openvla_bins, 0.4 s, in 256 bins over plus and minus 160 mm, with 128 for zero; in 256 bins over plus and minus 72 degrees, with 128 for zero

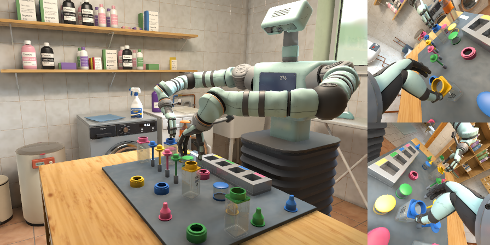R -55 46 1158, -1 98 19, 27 19 -94, 53, tips 13 6 105, 18 72 106, 4 73 105. L 26 103 861, -1 98 19, 72 14 -69, 54, tips 13 -6 105, 18 -73 106, 4 -73 105. Base. Camera 1284, 0 -98 -19

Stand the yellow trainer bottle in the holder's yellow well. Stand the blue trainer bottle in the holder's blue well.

128 130 128 128 128 128 170 128 128 128 128 128 128 128 128 128 128 130 129 128 128 128 172 128 128 128 128 128 128 128 128 128 128 128 128
